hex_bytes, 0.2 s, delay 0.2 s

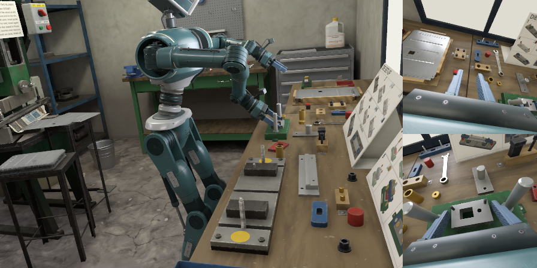R 282 459 1467, 75 62 -23, -29 0 -96, 97. L 386 278 1769, 76 58 -28, -34 0 -94, 32. Base. Camera 502, -4 31 95, 99 12 0

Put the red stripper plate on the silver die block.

83780E736800800800139800800800800800800B4E800800800
